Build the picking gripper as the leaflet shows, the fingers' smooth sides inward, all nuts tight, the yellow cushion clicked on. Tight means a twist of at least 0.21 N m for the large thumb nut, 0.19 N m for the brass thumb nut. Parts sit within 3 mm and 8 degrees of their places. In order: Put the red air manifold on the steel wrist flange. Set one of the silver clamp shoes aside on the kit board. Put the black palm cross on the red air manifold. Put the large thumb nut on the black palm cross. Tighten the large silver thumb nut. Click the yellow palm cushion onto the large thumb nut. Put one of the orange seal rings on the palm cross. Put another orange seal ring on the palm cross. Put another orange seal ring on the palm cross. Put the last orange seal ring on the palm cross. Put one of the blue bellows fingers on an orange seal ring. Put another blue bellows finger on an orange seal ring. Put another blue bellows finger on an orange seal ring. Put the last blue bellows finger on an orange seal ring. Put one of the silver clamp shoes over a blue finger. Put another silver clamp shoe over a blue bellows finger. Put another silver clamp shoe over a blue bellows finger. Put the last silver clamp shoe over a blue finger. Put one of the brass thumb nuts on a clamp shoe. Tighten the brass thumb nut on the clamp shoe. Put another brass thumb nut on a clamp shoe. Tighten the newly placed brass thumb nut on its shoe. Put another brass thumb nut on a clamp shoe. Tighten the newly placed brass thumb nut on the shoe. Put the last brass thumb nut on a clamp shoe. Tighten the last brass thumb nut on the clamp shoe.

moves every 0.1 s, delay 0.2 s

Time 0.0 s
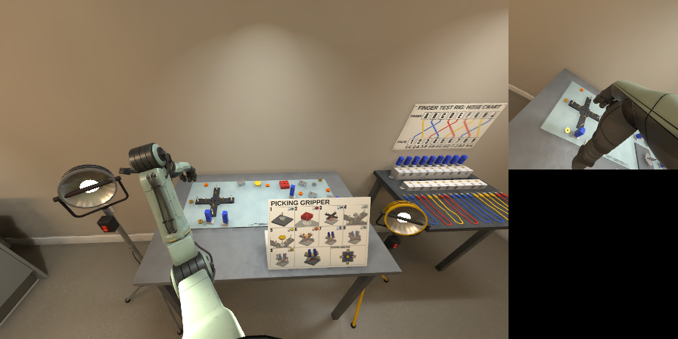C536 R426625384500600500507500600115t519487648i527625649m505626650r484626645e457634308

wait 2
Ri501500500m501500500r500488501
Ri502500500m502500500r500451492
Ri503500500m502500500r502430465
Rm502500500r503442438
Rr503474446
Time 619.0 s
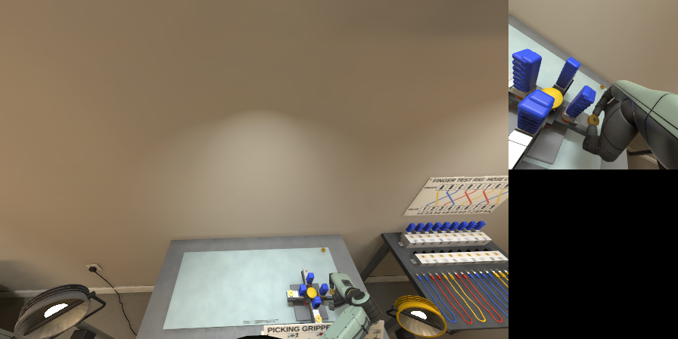C536 R590741335500600500509500600009t522536629i524575631m508553577r486550569e523668257

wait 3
Rt501503499i501498499m500500501r500500501
Rt500498500i500504500m500500503r500499502
Rt499498500i502504500m500500504r500499503
Rt494499500i506502500r500499503
Rt489501500i511498500m500500502r500500503
Rt486503500i512495500m500500502
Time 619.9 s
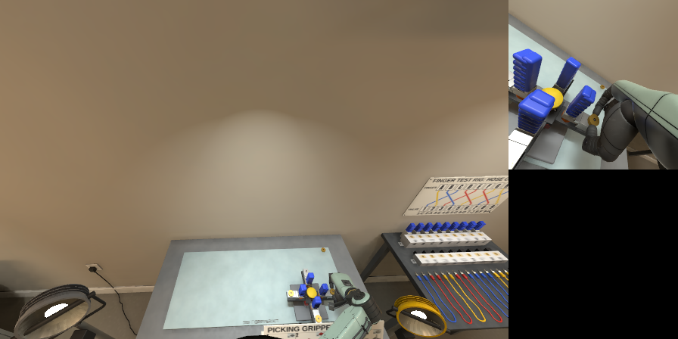C536 R590741335500600500509500600012t522534629i525578631m508554579r486550569e523669257

Rt490504500i507495500r500500502
Rt497506499i501494499m500500502
Rt504508499i497492498
Rt506509498i495491497r500500501
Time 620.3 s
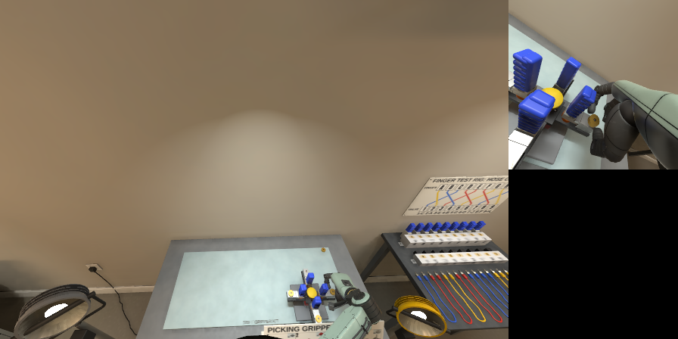C536 R590741335500600500509500600008t507537629i538574631m508554581r486550572e523668257

Rt506505499m500500501
Rt506504499i495495498
Rt507504498
Rt508503498i494496497
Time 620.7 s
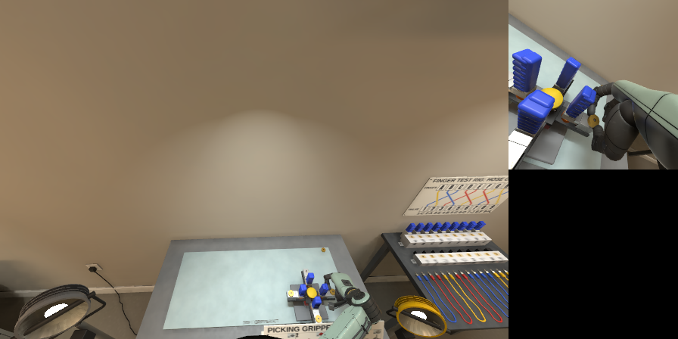C536 R590741335500600500509500600001t509542628i536570631m508554583r486550574e523668257

Rt509503498i494496497m500500501
Rt510504497i494496496r500500501
Rt510505497i495495497
Rt509506497i496494497
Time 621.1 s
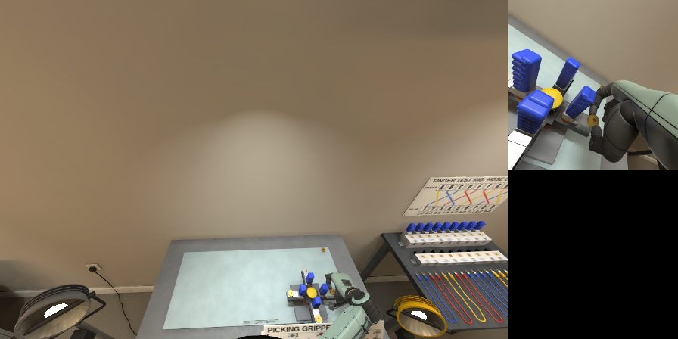C536 R590741335500600500509500600005t514539629i531572631m508554584r486550574e523668257

Rt507506497
Rt503498500i498501500
Rt502497500i499504500
Rt501497500i499505500
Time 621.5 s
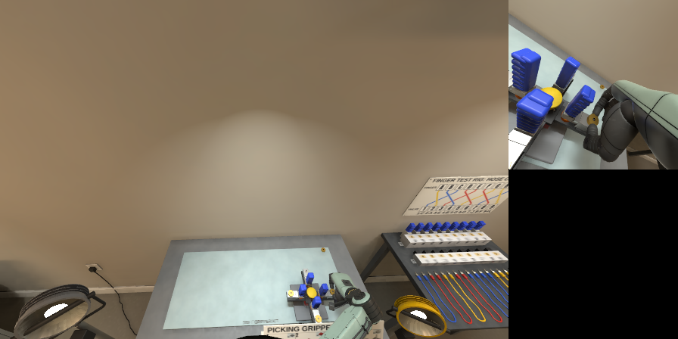C536 R590741335500600500509500600008t522537629i524574631m508554584r486550575e523668257

Rt496498500i503503500
Rt489500500i509500500
Rt485503500i513496500
Rt487504500i512494500
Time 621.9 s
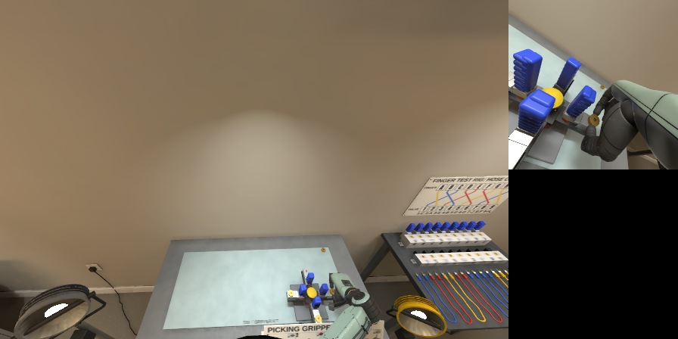C536 R590741335500600500509500600014t523533629i524579631m508554584r486550575e523669257

Rt494506499i505493499
Rt502507499i499492498
Rt506509498i495491497
Rt507506499i495493498
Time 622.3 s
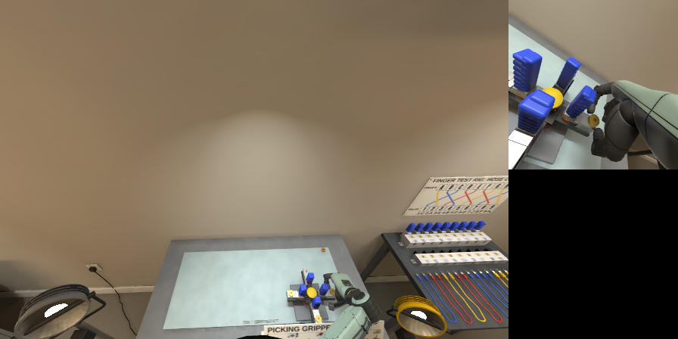C536 R590741335500600500509500600007t507537629i538573631m508554584r486550575e522668257

hold
Rt506504499i495496498
Rt507504498i495496497
Rt508503498i494496497
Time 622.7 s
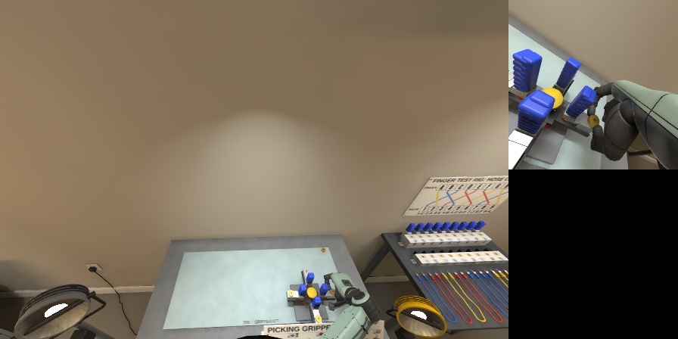C536 R590741335500600500509500600001t511541629i536570631m508554584r486550575e523668257

Rt509504497i494496497
Rt509504497i494495497
Rt508505497i495495497
Rt507506497
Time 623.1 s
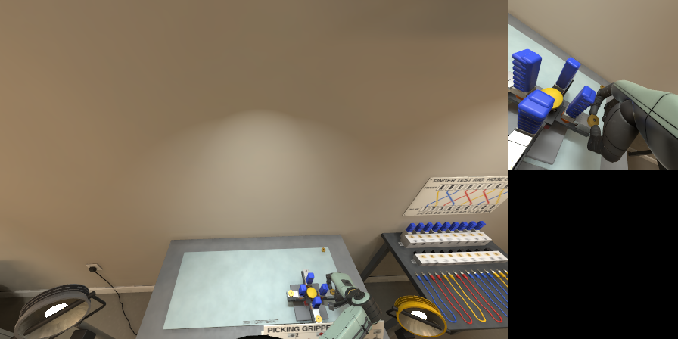C536 R590741335500600500509500600006t516538629i530573631m508554584r486550575e523668257

Rt503499500i498501500
Rt502498500i499503500
Rt501497500i499505500
Rt498497499i501504499
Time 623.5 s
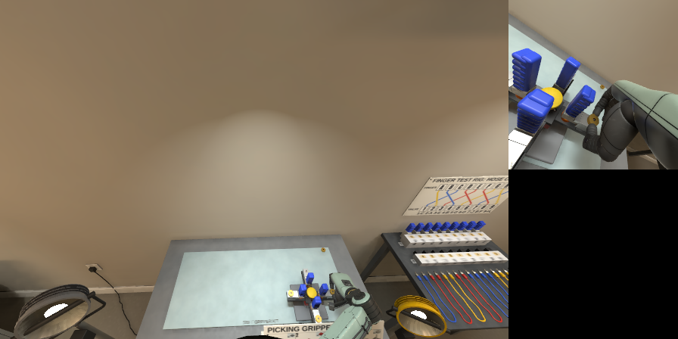C536 R590741335500600500509500600008t523536629i524574631m508554584r486550575e523668257

Rt493499500i507501500
Rt486501500i512497500
Rt485504500i513494500
Rt491505500i508494500
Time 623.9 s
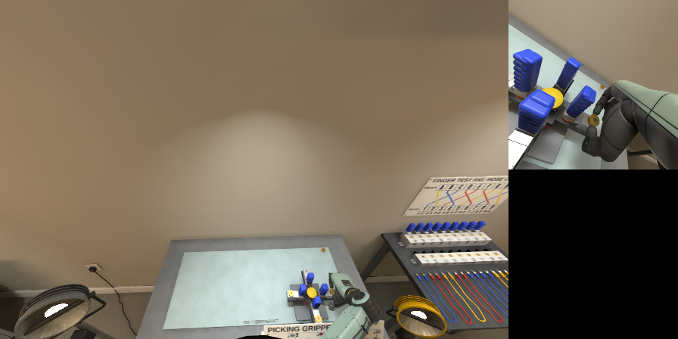C536 R590741335500600500509500600014t521533628i526579631m508554584r486550575e523668257

Rt499507500i501493499
Rt505509499i496492498
Rt506509498i494492497
Rt506505499
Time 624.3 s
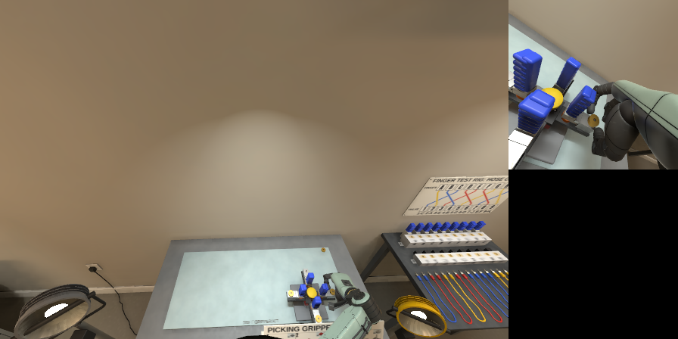C536 R590741335500600500509500600005t507539629i538572631m508554584r486550575e523668257

Rt506503498i496495497
Rt507503498i496496497
Rt508503497i495496497
Rt509503497i494496497
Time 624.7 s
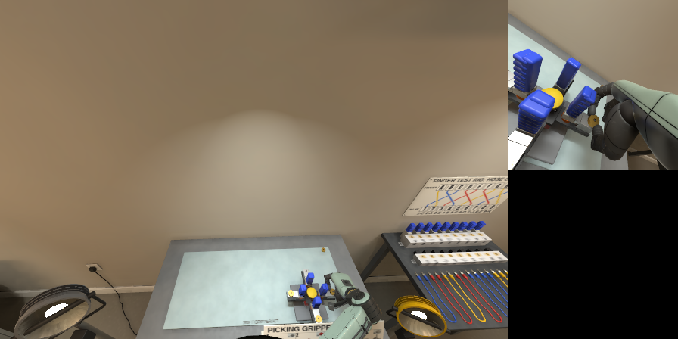C536 R590741335500600500509500600001t511541629i535570631m508554584r486550575e523669257

Rt509504497i494496497
Rt508505497i494495497
Rt507505497
Rt506506497
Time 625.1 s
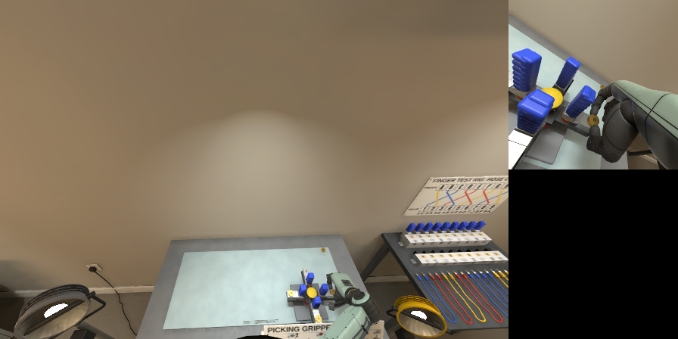C536 R590741335500600500509500600006t517538629i529573631m508554584r486550575e523668257

Rt503498500i499502500
Rt502497500i499505500
Rt500497500
Rt495498500i504503500
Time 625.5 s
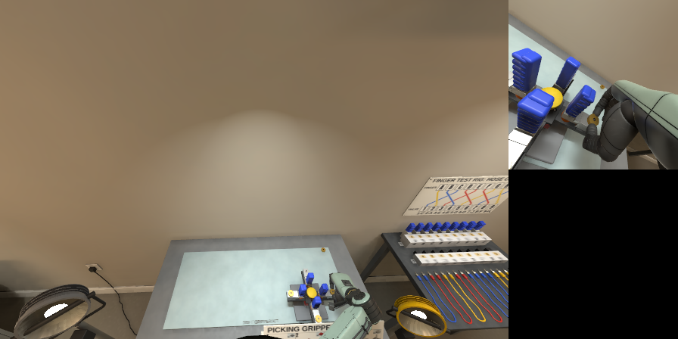C536 R590741335500600500509500600009t523536629i524574631m508554584r486550575e523668257

Rt488500500i510499500
Rt485503500i514495500
Rt488505500i510494500
Rt496506499i504494499
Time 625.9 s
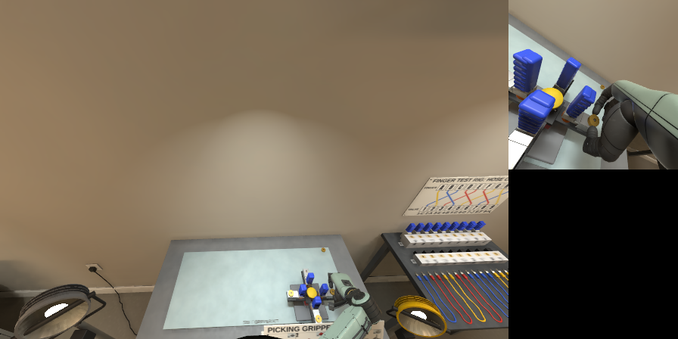C536 R590741335500600500509500600014t518533629i528579631m508554584r486550575e523669257

Rt503508499i498492498
Rt506509498i495491497
Rt506506499
Rt506504499i496495498
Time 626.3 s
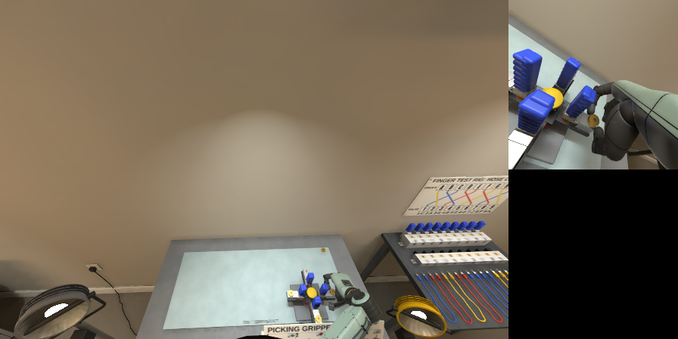C536 R590741335500600500509500600003t508540628i537570630m508554584r486550575e523668257

Ri495496498
Rt507503498i494497497
Rt508503497i494497497
Rt509503497i494496497
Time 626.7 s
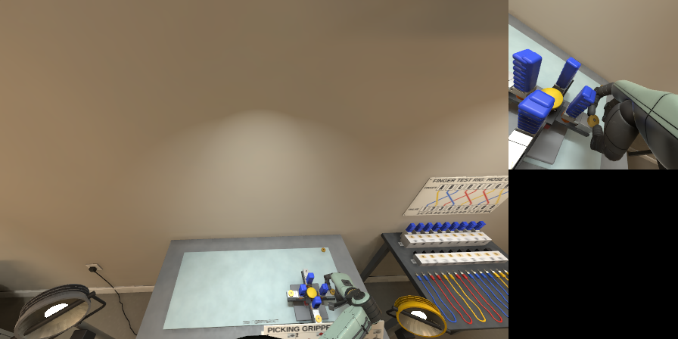C536 R590741335500600500509500600001t511541629i535570631m508554584r486550575e523669257

Rt509504497i494495497
Rt509505498
Ri498494498
Rt503498500i499501500
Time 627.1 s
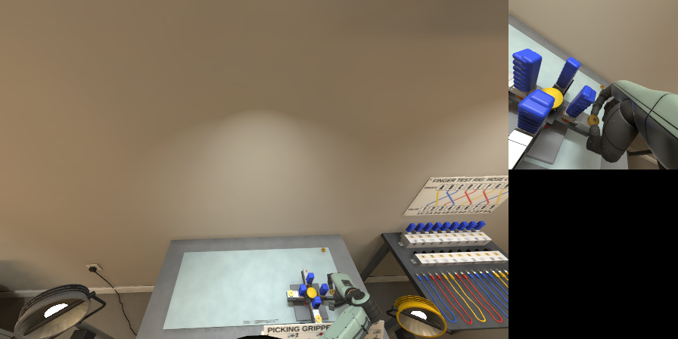C536 R590741335500600500509500600007t518538629i527574631m508554584r486550575e523668257

Rt502498499i499504500
Rt502497499i499505500
Rt498498500i502504500
Rt491500500i508500500
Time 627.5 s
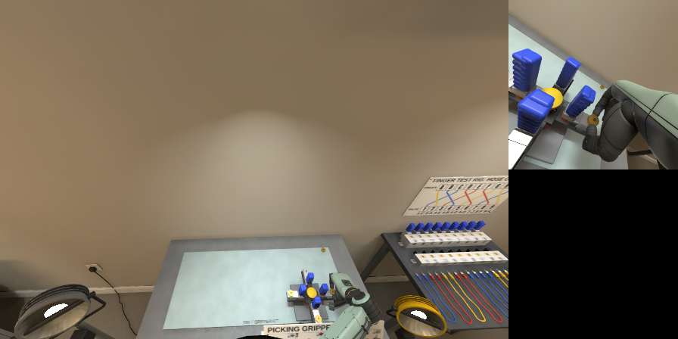C536 R590741335500600500509500600010t523535629i524576631m508554584r486550575e523668257

Rt486502500i513496500
Rt486504500i512494500
Rt492505500i506494499
Rt500507499i500493498
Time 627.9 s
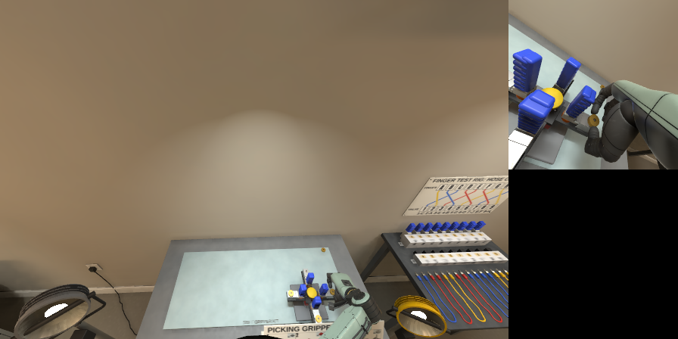C536 R590741335500600500509500600012t515534628i532578631m508554584r486550575e523668257

Rt505509499i496492498
Rt506508498i495492498
Rt506504499i496495498
Ri496496498
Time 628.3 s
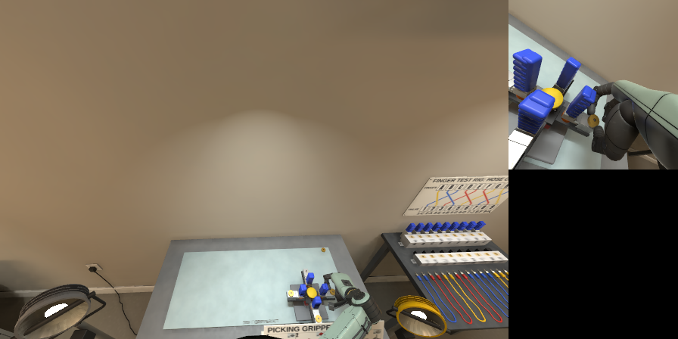C536 R590741335500600500509500600001t509542628i537570630m508554584r486550575e523668257

Rt507503498i495496497
Rt508503498i494497497
Rt509503498i494496497
Rt509504497i494496497
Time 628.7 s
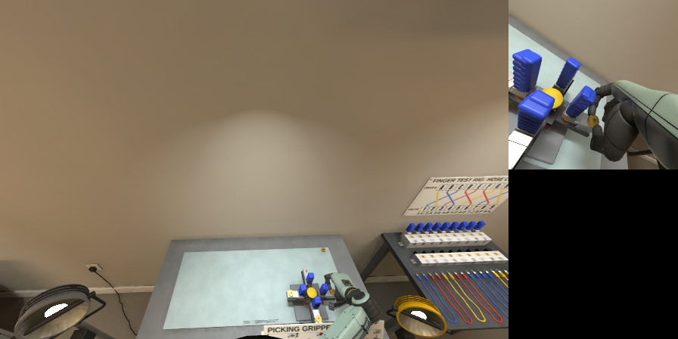C536 R590741335500600500509500600002t512541629i534570631m508554584r486550575e523668257

Rt509505497i495495497
Rt508506497
Ri499494498
Rt503498500i499502500
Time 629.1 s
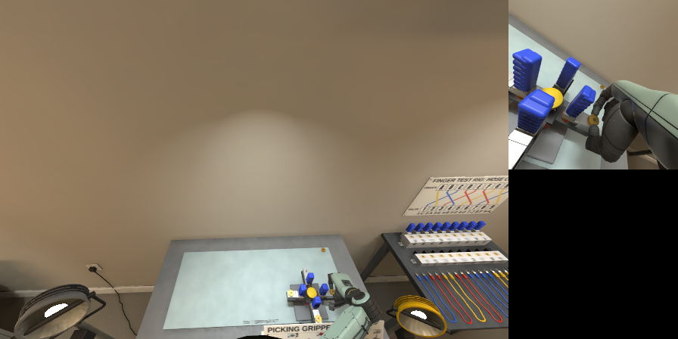C536 R590741335500600500509500600007t519537629i526574631m508554584r486550575e523668257

Rt502497499i499505500
Rt500497500i500505500
Rt494499500i506502500
Rt487501500i511498500
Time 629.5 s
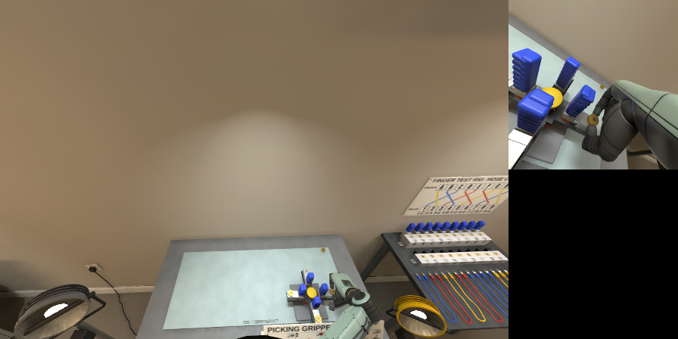C536 R590741335500600500509500600011t524535629i523577631m508554584r486550575e523668257

Rt485504500i514494500
Rt489505500
Rt497506500i502493499
Rt503508499i496492498
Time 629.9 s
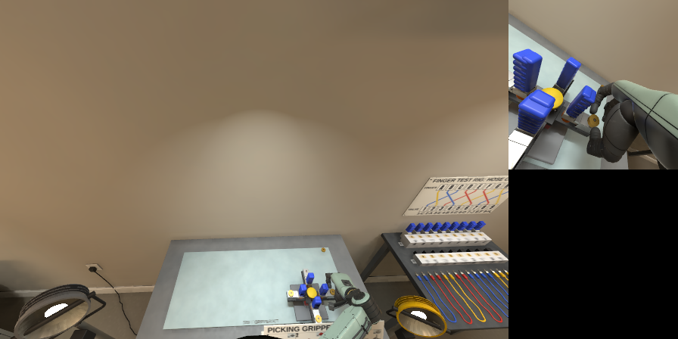C536 R590741335500600500509500600011t512535628i535577631m508554584r486550575e523668257

Rt506509498i494491497
Rt507505499i496494498
Ri496495498
Rt507503498i496496497
